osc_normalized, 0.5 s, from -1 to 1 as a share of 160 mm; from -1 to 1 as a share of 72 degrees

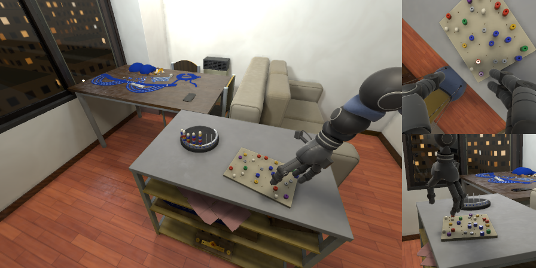R 541 -273 135, 3 26 -97, 41 -88 -22, 96, tips 0 -65 177, 15 54 178, -15 54 178. Base. Camera 140 1 624, 79 8 -61, 9 -100 -1

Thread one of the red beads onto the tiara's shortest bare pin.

[0.083, 0.028, -0.139, -0.108, 0.011, 0.001, 0.25, 0.000, 0.093, -0.019, 0.000, -0.117, -0.112, 0.000, -0.120, -0.111, 0.000, 0.000, 0.000]
